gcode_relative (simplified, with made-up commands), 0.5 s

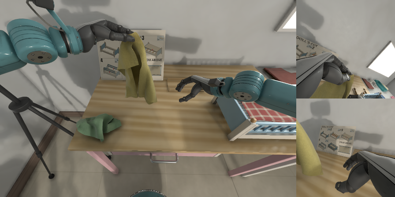R 520 -140 932, 0 64 -76, 100 0 0, 50, tips 15 14 124, 21 79 125, 4 80 125. L 531 50 1162, 0 -98 -20, -100 0 0, 0, tips 12 -43 124, 21 -49 125, 3 -50 128. Base. Head 0 49. Camera 172 0 1297, 66 0 -75, 0 -100 0

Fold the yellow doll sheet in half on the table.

T1 G91 G1 X-0.5 Y0.0 Z9.1 A0.0 B0.0 C0.0 S50.0
T2 G91 G1 X-1.0 Y-0.1 Z9.6 A0.0 B-0.2 C0.0 S0.0
